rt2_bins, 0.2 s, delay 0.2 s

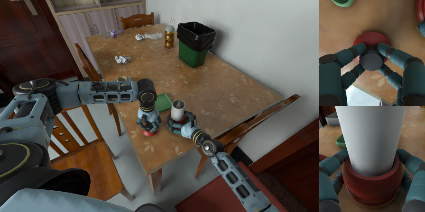R 526 139 35, 50 83 -24, 85 -52 0, 67, tips 19 -40 131, 19 43 131, -19 51 131, -19 -49 131. L 428 235 33, 0 0 -100, 11 -99 0, 16, tips 19 15 130, 19 -17 131, -19 -17 131, -19 17 130. Base. Head 26 48. Camera 123 36 578, 60 29 -74, 44 -90 0

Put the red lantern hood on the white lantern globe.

0 128 128 128 128 128 128 136 128 128 128 128 128 128 128 128 128 128 128 128 128 128 131 128 128 128 255 128 128 128 128 128 128 128 128 128 128 128 128 128 128 128 128 128
